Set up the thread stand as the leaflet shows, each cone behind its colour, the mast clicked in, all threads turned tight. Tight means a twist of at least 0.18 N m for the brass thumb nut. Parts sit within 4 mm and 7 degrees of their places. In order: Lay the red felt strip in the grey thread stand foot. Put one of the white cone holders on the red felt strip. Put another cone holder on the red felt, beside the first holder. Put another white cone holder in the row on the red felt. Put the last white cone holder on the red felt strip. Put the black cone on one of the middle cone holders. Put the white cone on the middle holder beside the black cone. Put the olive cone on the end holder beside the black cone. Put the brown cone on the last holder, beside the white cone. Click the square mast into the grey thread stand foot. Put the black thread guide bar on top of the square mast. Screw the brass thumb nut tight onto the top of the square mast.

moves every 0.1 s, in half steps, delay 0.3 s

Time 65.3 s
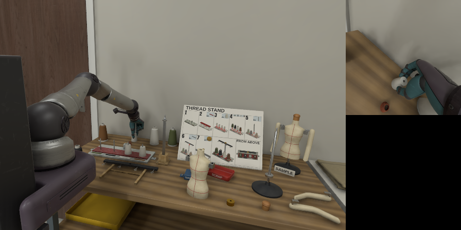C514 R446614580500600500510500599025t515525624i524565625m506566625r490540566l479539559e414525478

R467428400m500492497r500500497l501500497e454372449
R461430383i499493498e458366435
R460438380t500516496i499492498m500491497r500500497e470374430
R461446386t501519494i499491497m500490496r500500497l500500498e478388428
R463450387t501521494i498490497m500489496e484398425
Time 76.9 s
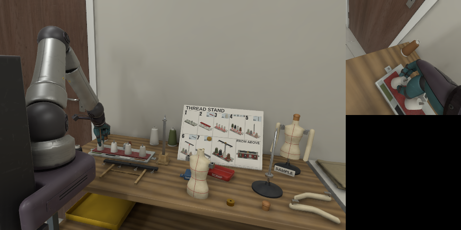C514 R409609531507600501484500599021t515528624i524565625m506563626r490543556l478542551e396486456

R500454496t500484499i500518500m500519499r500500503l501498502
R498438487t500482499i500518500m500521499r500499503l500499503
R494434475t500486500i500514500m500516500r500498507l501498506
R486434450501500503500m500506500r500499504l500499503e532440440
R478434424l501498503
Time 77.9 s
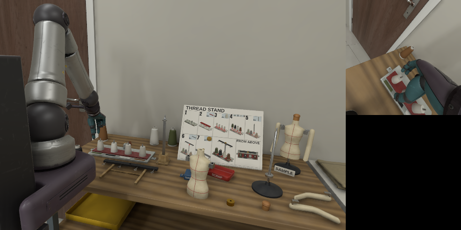C514 R405592519505600502484499599064t515507624i524586625m507586625r490541563l479539558e403471441

R473492379497500505500
R477512399497500505500r500499501
R484524425
R492522455
hold
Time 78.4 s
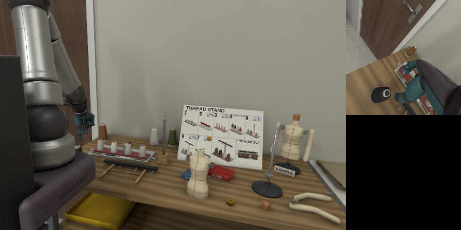C514 R399586494501600501484500599064t515507624i523586625m506586625r490541565l479539559e399462421

hold
R502502497
R501500498
hold
R500508500t500505500i500495500m500495500e496504511
R502522501
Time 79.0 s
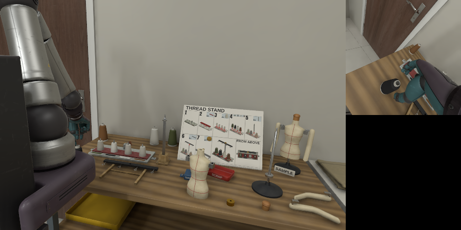C514 R397590487500600500484500599064t515507624i523586625m506586625r490540566l479539560e393462417

R502544501t500505500i500495500m500495500
R501562498t500504500i500495500m500495500
R501566498t500504500i500495500m500495500
R501554498t500504500i500495500m500495500
R503534499t500504500i500495500m500495500
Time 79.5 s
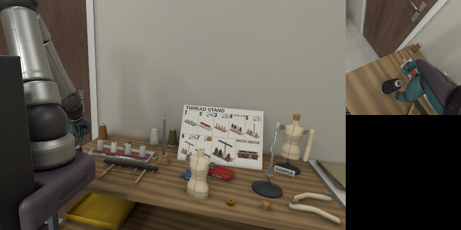C514 R397593487500600500485500599055t515511624i523581625m506582625r490540566l479539560e390464421

Rt500504500i500495500m500495500
Rt500504500i500495500m500495500
R502500497t500504500i500495500m500495500
Rt500499500i500495500m500495500
Ri501500500m500495500
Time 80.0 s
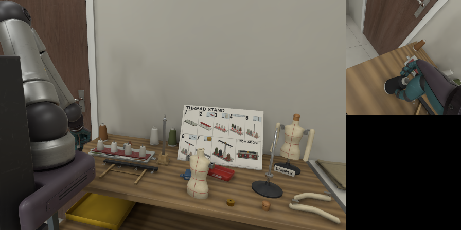C514 R397603488500600500485500599042t515517624i523574625m506574625r490540566l479539560e379473429

Rt500507499i500498499m500498499
Rt501520496i499493498m500495498r500501498l500501498
R501490498t502524495i499491498m500493497r500500497l501500497
R503472499t501518496i499493498m500493497
R512454512t501519496i499491498m499491497r500500497l501501497
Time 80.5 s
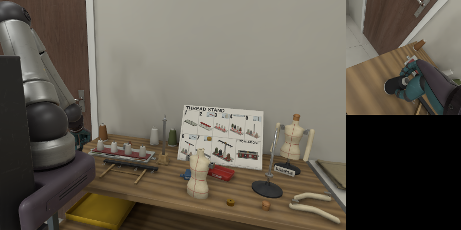C514 R397603487500600500485500599037t515517625i524570625m506568626r490540566l479539560e379473430

R526440530500502500500i498490498r500500497l501500497
R543434552500504500500t502521495i498489498m499490497e600454485
R557432572500508500500t502524494i498488497m500489496r500500497l500500498e614458494
R566434580502508501500t502527492i499487496m500488495l500500498
R566438580502508501500i499486496r500501497
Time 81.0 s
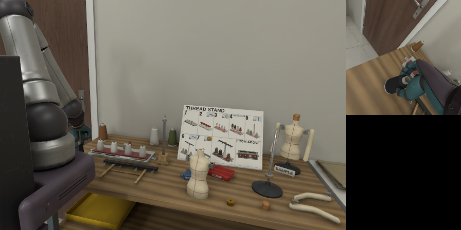C514 R398598489500600500485500599033t515521624i524570625m506570625r490540561l479540555e385468426

R564444576503508499500l500501498e581488505
R565444579503508499500e542498511
R572446583501510498500r499501499
R577456589500510500500
R581470591500510500500r499501499l500501499
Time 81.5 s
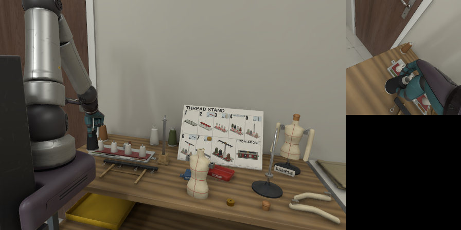C514 R410585504499600499490500599032t515521624i524569625m506569625r491541558l479539552e407462426

R570492577500508500500
R555510559
R533516534r500502499l500501500
hold
R507504504
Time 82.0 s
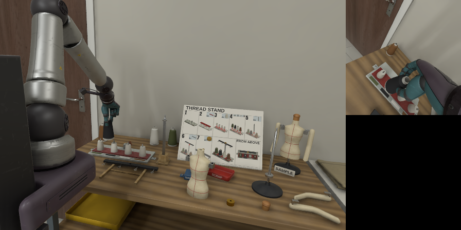C514 R424578522500600500496500600032t515522624i524569625m506569625r490542556l478541551e407466434

hold
hold
hold
R502506497
R503516495501502503500
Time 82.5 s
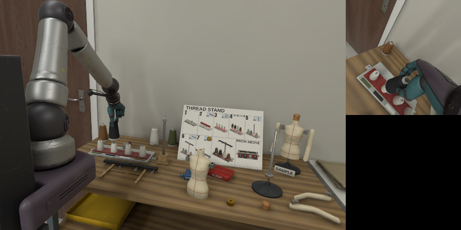C514 R428580527500600500497500600032t515522624i524569625m506569625r490543556l478542551e408469439

R503534495500502504500e515514521
R502552497
R502568497
R500574496
R502568497
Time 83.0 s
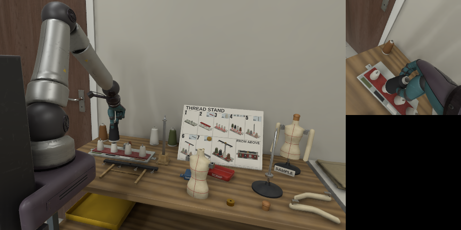C514 R428584527498600500498500600032t515522624i524569625m506569625r490543556l478542551e409469441

R502554497
R501532498
hold
R499504497
hold
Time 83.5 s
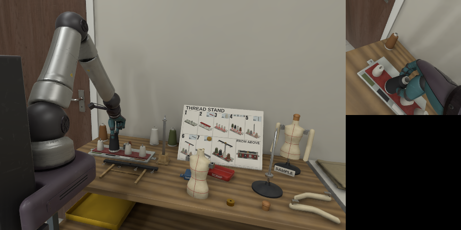C514 R428597527498600500498500600032t515522624i524569625m506569625r490543556l478542551e416475448

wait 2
Rt501514497i499493498m500494498
R501498498t500500501i500499500m500499500
Rt500498500i500502500m500502500
R501494498t500496500i500504500m500504500
R502474497t500491499i500511500m500511500r500499502l500499501
